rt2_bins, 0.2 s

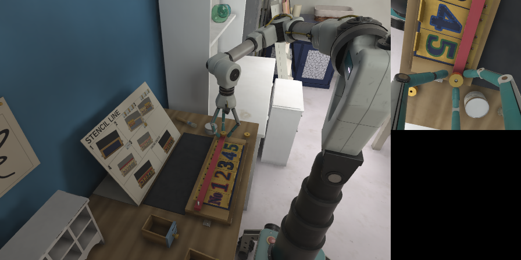R 401 -193 56, 0 0 -100, 99 -16 0, 35, tips 0 -24 199, 20 12 200, -20 12 200. Base. Camera 176 634 716, 32 -73 -60, -92 -39 -2

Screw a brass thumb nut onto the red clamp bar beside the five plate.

0 128 129 128 128 128 211 219 128 131 128 125 126 128 131 126 128 128 128 128
